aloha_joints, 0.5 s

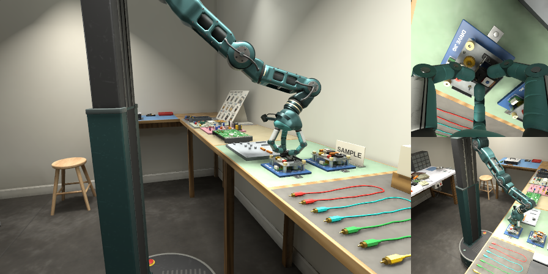R joints 5 40 32 -14 -112 -22, 483 -61 40, -5 2 -100, 96 27 -4, 24, tips 0 -17 133, 19 11 136, -19 11 136. Torso joints 819. Base. Camera 154 -867 277, 5 98 -20, 100 -6 -2
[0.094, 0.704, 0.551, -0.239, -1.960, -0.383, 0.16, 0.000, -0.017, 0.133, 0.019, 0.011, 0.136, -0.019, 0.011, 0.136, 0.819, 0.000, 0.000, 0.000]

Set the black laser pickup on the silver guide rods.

[0.095, 0.821, 0.240, -0.224, -1.770, -0.334, 0.06, 0.000, -0.017, 0.133, 0.010, 0.006, 0.131, -0.010, 0.006, 0.131, 0.820, 0.000, 0.000, 0.000]
